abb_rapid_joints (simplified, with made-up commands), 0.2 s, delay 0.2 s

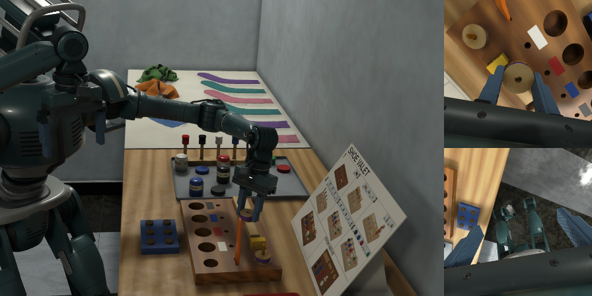R joints 123 30 -83 91 -59 111 -105, 397 -117 399, 0 0 -100, -10 -100 0, 110. L joints 74 52 -66 80 -92 95 -62, 524 319 124, -1 -17 -98, -100 -3 1, 40. Torso joints 359. Base. Camera 1328 -725 859, -61 70 -39, 74 67 5
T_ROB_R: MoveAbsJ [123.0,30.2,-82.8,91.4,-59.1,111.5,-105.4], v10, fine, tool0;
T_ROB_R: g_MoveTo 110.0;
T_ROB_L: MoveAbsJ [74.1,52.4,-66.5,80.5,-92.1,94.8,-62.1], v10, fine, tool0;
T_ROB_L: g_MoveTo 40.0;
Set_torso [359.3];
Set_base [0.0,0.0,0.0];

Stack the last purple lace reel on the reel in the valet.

T_ROB_L: MoveAbsJ [78.3,36.4,-68.4,57.3,-97.1,92.5,-64.8], v500, fine, tool0;
T_ROB_L: g_MoveTo 30.1;
